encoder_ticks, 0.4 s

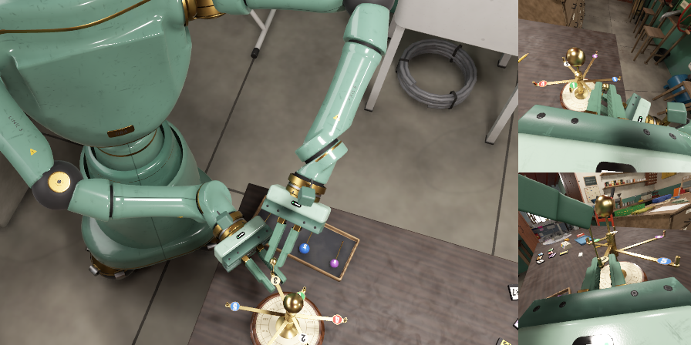R joints 72 -16 -103 58 -7 -71 -52, 601 206 111, 94 34 -5, 34 -94 0, 17. L joints -54 123 43 109 109 -7 -11, 582 211 190, 60 -60 -53, -72 -70 -2, 12. Torso joints 301. Camera 912 50 1185, -45 17 -88, 32 95 2
2863,1867,872,2706,1966,1239,1462,17,1433,3443,2539,3285,3286,1973,1927,12,301

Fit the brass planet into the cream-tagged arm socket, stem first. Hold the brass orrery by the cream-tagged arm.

2863,1867,872,2706,1964,1238,1463,0,1432,3446,2532,3286,3279,1982,1928,0,301
